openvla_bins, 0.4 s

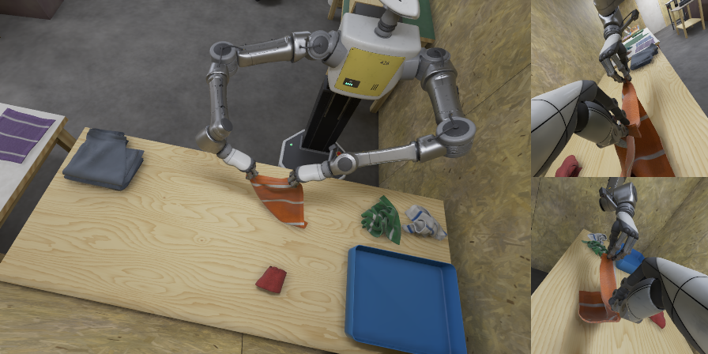R -63 -20 1032, 19 46 87, 87 34 -37, 0, tips 18 49 132, 26 55 136, 7 60 135, -12 51 132. L 120 13 1033, -33 37 87, 93 -2 36, 0, tips 18 -46 133, 26 -58 135, 5 -57 136, -11 -52 131. Base. Camera 1150, 8 -42 -90

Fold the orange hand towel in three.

155 103 93 129 124 124 0 128 128 128 128 128 128 128 128 128 128 128 128 157 110 88 127 130 136 0 128 128 128 128 128 128 128 128 128 128 128 128 128 128 128
